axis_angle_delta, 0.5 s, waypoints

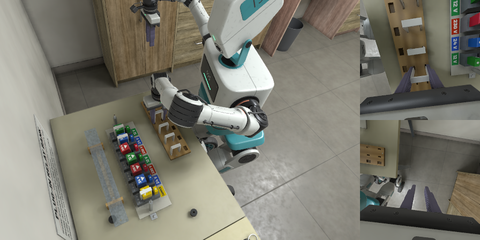R 334 -390 193, 0 0 -100, 25 -97 0, 31. L 349 -6 31, 0 -2 -100, 96 26 0, 43. Base. Camera 479 678 952, -20 -57 -80, -97 21 10

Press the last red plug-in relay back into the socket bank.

right position: 0.0 0.0 0.0
left position: 0.0 0.0 -0.5; gripper: 3.3
base: 0.0 0.0 0.0
